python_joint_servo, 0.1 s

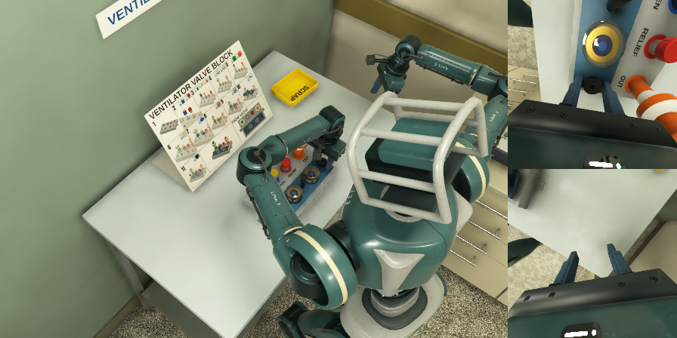R joints 100 80 -98 100 -79 80 -40, 439 -399 151, 13 21 -97, 86 -50 0, 53. L joints 88 -9 -100 78 -91 81 11, 389 -136 61, 1 0 -100, 97 25 1, 37. Torso joints 409. Base. Camera -213 564 1299, 47 -33 -82, -59 -81 -1
right.servo_j([1.750, 1.388, -1.716, 1.752, -1.379, 1.400, -0.693])
right.gripper.move(0.053)
left.servo_j([1.531, -0.163, -1.737, 1.353, -1.582, 1.405, 0.199])
left.gripper.move(0.037)
torso.move(0.409)
base.move(0.000, 0.000, 0.000)

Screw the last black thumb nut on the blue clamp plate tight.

left.servo_j([1.529, -0.166, -1.736, 1.349, -1.582, 1.410, 0.673])
